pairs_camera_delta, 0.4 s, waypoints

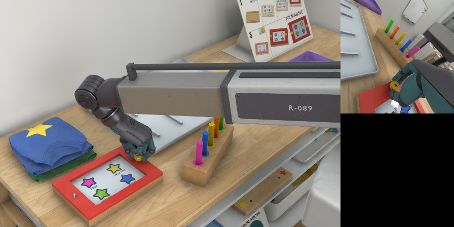R -88 114 1226, -2 82 57, 99 9 -10, 20, tips 15 30 122, 24 65 123, 6 65 123, -8 29 64, -17 31 56. Base. Camera 842, 3 -83 -56

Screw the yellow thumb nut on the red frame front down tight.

position x=+0 y=+1 z=+0 rotation rx=-0.1 ry=-1.3 rz=-0.4 grip=+2 thumb thumb_x=+0 thumb_y=-2 thumb_z=+0 index index_x=-1 index_y=+1 index_z=+0 middle middle_x=+0 middle_y=+1 middle_z=+0 ring ring_x=+0 ring_y=+0 ring_z=-1 little little_x=+1 little_y=+0 little_z=+0 | base forward=+0 left=+0 turn_left=+0.0
